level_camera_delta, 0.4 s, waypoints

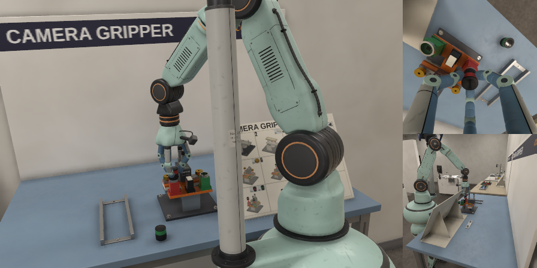R -104 417 970, 0 100 0, -94 0 -35, 25, tips 0 -20 146, 18 10 146, -18 11 146. Base. Camera 574, -1 30 95, 100 4 0

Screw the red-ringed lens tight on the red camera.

R500499500500603500485t500515493i480489488m519488489
